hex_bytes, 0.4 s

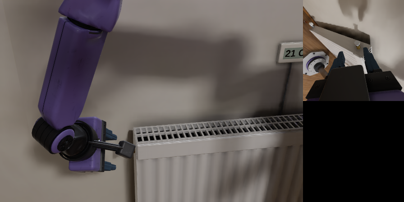R -92 422 564, 26 68 69, 0 -71 70, 52. Camera 1158, 0 47 88, 100 0 0

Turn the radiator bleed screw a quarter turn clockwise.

807879B3058A8F2782726
